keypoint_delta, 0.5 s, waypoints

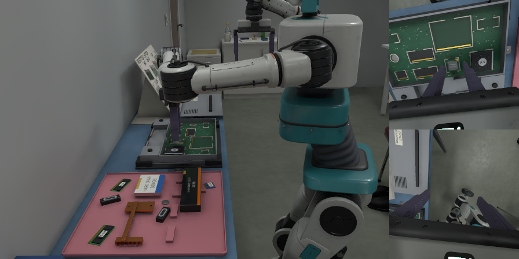R 232 284 1539, 0 100 0, 100 0 -4, 128. L -80 449 1162, 0 100 -1, -4 -1 -100, 47. Base. Camera 503, -1 35 94, 100 4 0

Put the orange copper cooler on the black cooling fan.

R500500500 L483477401500500490499500511 B500500500
